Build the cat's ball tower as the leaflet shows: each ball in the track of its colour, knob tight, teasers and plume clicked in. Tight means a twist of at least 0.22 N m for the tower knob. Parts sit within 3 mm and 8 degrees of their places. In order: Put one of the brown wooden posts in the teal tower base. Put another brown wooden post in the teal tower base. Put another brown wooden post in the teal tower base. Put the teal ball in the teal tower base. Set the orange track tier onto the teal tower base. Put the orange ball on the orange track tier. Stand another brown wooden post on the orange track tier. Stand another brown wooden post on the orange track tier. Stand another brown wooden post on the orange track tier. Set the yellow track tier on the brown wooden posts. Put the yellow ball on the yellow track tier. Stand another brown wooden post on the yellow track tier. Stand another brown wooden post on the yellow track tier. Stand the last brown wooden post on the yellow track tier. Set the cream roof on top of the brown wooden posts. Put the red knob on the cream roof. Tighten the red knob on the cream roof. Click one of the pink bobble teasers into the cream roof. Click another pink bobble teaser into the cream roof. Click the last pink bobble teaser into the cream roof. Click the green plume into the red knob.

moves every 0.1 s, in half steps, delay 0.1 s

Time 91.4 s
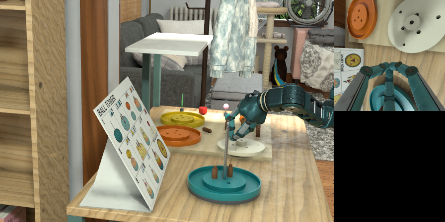C515 R556621619458584535567554449000t500492653i507504653m494504654e640604630

R482514576509508509500
R478516592510510510500t500505498i494497497m506497496
R477518603511510513500t500501499i498499498m502499498
R476518609513510514500t500497499i502501499m497502499
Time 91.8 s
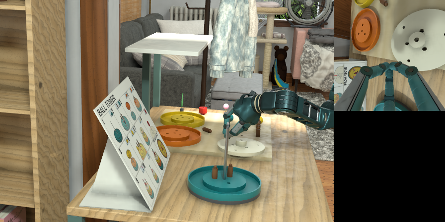C515 R552623633456579542561561449000t500492653i507504653m494504654e641607636

R479518611513510514500t500492499i507504499m492504499
R479516611511510513500t500497499i503502499m496502499
R481514612511510513500t500493500i506504500m493504500
R482512610511510513500t500497500m497502500
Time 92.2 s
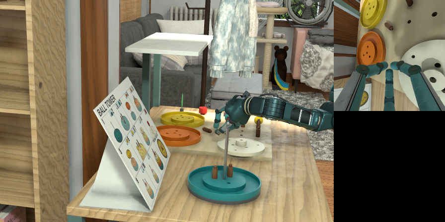C515 R547627656452571551551570450009t500487652i511506652m489506652e644609644

R484512607511508513500t500491500i508504500m493504500
R485512596510506510500t500493500i507504500m494504500
R491512581507506508500
R494510562505504507500
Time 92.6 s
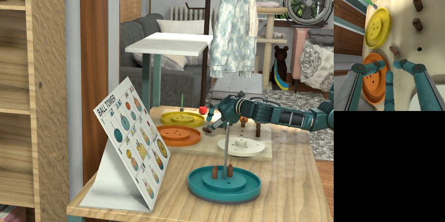C515 R544629678450563559542577453024t500479652i517510652m483510652e644610650

R496510541505500507500
R498510524
hold
R499500502
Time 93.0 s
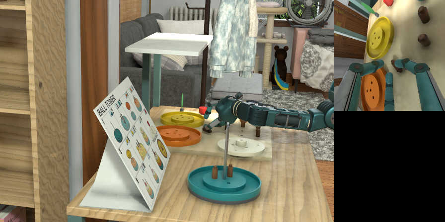C515 R542631688448559561538580455029t500477652i520512652m480511652e645610652

hold
hold
hold
R499510497502504501500
R499518497502506501500
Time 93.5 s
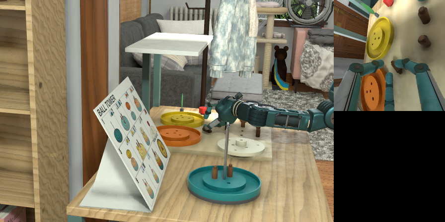C515 R542631688448559561538581455030t500477652i520512652m480511652e645610652

R499522497
R500522500
R500518500
R500512500t500502500i498499500m502499500
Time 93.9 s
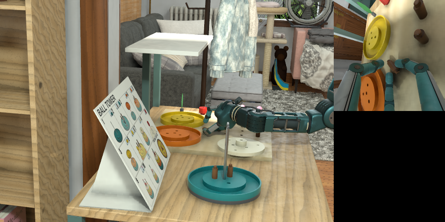C515 R542636688449558563537581455030t500477652i520512652m480511652e643610652

R500506500t500505500i494496500m504498500
R500506500i497498500
Rt500505500i497498500m504498500
R501506503t500505500i496498500m504498500
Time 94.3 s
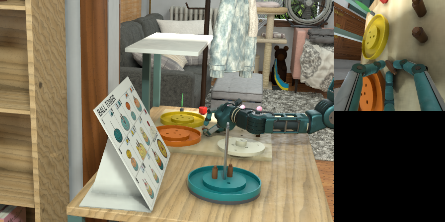C515 R542637688449558563537581455020t500482652i516509652m484509652e643609652

hold
Rt500501500i499500500m501499500
R500504500t500502498i496498497m505497497
Rt500506497i491495495m510494495
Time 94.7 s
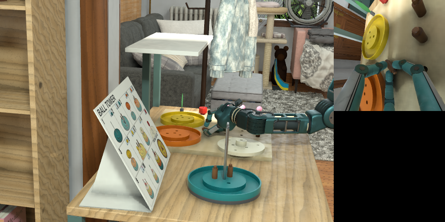C515 R542637688449558563536581455016t500485652i515508652m485508653e643609652

R500500500t500507496i490494494m511494494
R500494500t500506497i489494494m512493493
R499486502
R499476502i489494494
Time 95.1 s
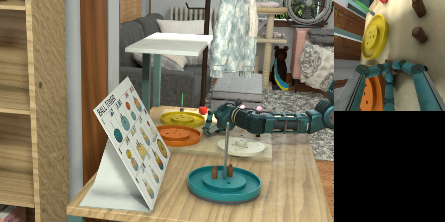C515 R542637688449559563537581454009t500492648i514508651m487508651e643610652

R500470500
R500466500
R500476500
hold
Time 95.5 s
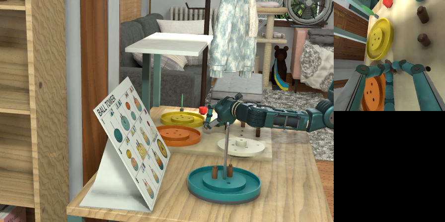C515 R542631688449559563537581454009t500493648i514508651m487508651e643610652

hold
hold
R501500489495502504500
R501500478489504508500
R500498466480504512500
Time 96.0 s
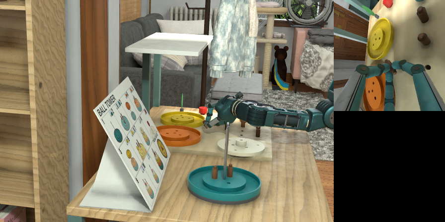C515 R542630687449559562535581452009t500493648i514508651m487508651e644610652

R500498457474506515500
R502498449470508518500
R502498445467508519500
R502498445466508521500
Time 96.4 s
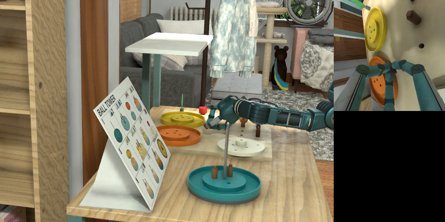C515 R542630677444564553524574436009t500493648i514508651m487508651e643609650

R503498443466510521500
R502496442466510518500
R502496442466510518500
R502496442466510518500
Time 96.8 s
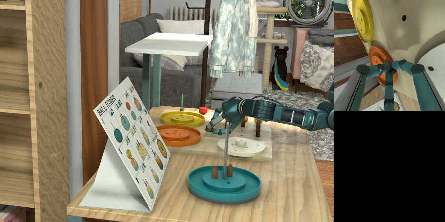C515 R543630665438567541510558419009t500493648i514508651m487508651e643609647

R503498443466510516500i488494494
R504498446469510515500
R503498447469510515500
R502496445466512516500
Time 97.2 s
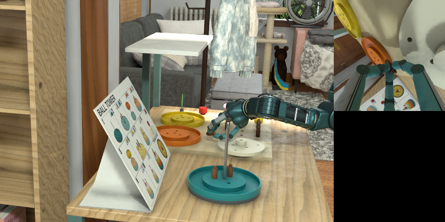C515 R544629653432567530497538408009t500493648i514508651m487508651e642609644

R502496442466512516500
R502494440466512516500
R503496438466514516500
R504494437466514516500
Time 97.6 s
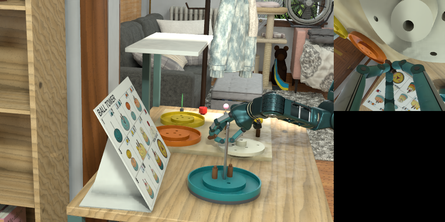C515 R544628641427565520485514402009t500493648i514508651m487508651e641608641

R504494437466514516500
R504494437466514516500
R504496434466514513500
R504494434466514513500
